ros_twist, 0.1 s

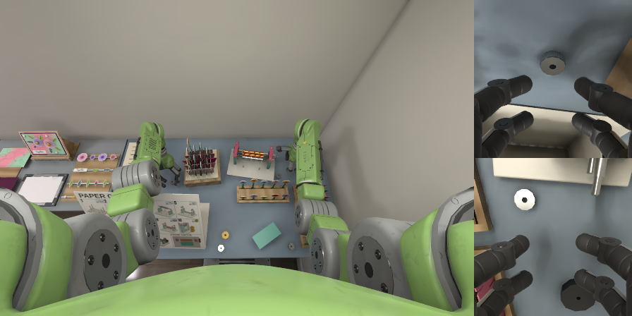R 500 -254 77, -3 -2 -100, 100 -6 -3, 40, tips 18 -28 147, 18 28 146, -18 28 146, -18 -28 146. L 425 309 48, -46 -9 -88, 18 -98 1, 36, tips 18 26 146, 18 -26 147, -18 -26 147, -18 26 147. Base. Head 0 62. Camera 99 0 895, 47 0 -88, 0 -100 0

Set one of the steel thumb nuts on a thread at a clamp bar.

right_twist: {linear: {x: -0.040, y: -0.014, z: -0.069}, angular: {x: -0.11, y: -0.02, z: -0.62}}
right_gripper: {position: 0.040}
right_thumb: {thumb_x: 0.000, thumb_y: 0.000, thumb_z: 0.000}
right_index: {index_x: 0.000, index_y: 0.000, index_z: 0.000}
right_middle: {middle_x: 0.000, middle_y: 0.000, middle_z: 0.000}
right_ring: {ring_x: 0.000, ring_y: 0.000, ring_z: 0.000}
left_twist: {linear: {x: 0.000, y: 0.000, z: 0.000}, angular: {x: 0.00, y: 0.00, z: 0.00}}
left_gripper: {position: 0.036}
left_thumb: {thumb_x: 0.000, thumb_y: 0.000, thumb_z: 0.000}
left_index: {index_x: 0.000, index_y: 0.000, index_z: 0.000}
left_middle: {middle_x: 0.000, middle_y: 0.000, middle_z: 0.000}
left_ring: {ring_x: 0.000, ring_y: 0.000, ring_z: 0.000}
cmd_vel: {linear: {x: 0.000, y: 0.000}, angular: {z: 0.00}}
head: {pan: 0.00, tilt: 0.00}
